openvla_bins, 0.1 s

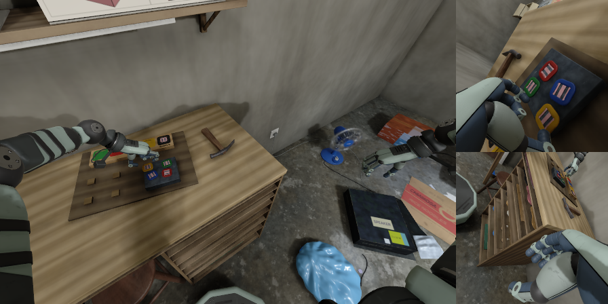R 484 71 608, 3 69 72, -98 -11 14, 42, tips 13 12 104, 18 66 105, 3 66 105, -11 67 102. L -300 43 684, -1 67 75, -93 26 -25, 30, tips 13 -10 91, 13 -69 91, 5 -37 63, -8 -34 56. Base. Head -8 48. Camera 590, 0 -67 -74

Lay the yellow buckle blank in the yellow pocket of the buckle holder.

128 128 128 128 128 128 132 128 128 128 128 128 128 128 128 128 128 128 128 128 133 133 128 127 127 88 128 125 128 128 130 128 128 128 128 128 128 128 128 128 128 128 128
